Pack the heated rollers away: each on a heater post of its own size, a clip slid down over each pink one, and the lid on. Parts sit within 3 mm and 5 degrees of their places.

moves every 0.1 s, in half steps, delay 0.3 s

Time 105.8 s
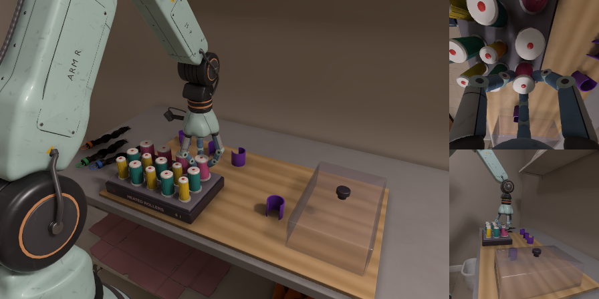C531 R483616429499600500577500564032t500475646i521512646m479511646e457492374

Ri502501500m498501500
Ri502502500m497501500
Rt500499500m497501500
R500496500t500499501i502501501m498501501
R502480501
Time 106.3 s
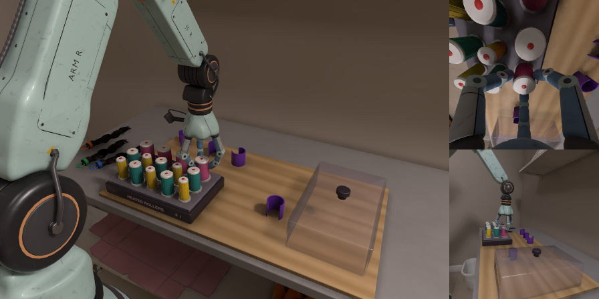C531 R484617429499600501577500564038t500472646i523513646m477513646e458493374

R503464503500502500500
R512462516500508500500
R522472532500512500500t500497500i502501500m498502500
R538496553498520499500
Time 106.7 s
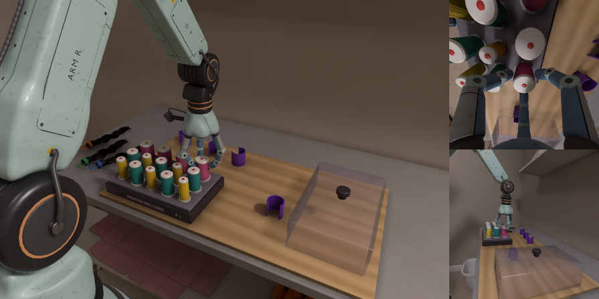C531 R484615429500600501577500564043t500471647i526515647m474514647e457492373

R552518570498528499500t500496500i503502500m497502500
R559530581500532500500
R562534584502534501500t500496500i503502500m496502500
R560536583502534499500
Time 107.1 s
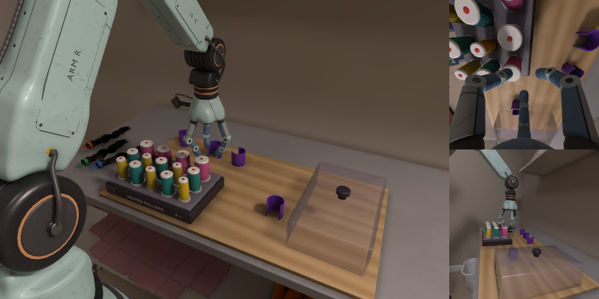C531 R489610436500600500583500556046t500468647i527515647m473516647e459494375

R558534578501530498500
R544530561501522498500
R530524540502512499500
R518516524502506499500
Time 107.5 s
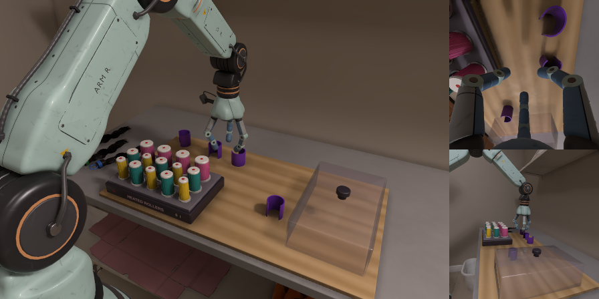C531 R502617454499600500594501534054t500464647i530517647m469518647e468509389

R510510514
R505506506
hold
R500500500
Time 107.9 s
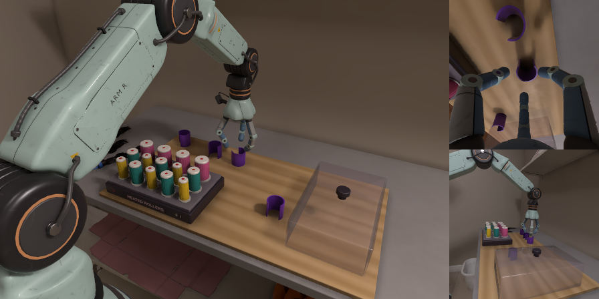C531 R509622464499600500597501523056t500464647i531518647m468518647e472521396

hold
R500502500
R498512499
R497522497500498500500t500501500i498499500m502499500
R499528498t500505499i494497498m506497498
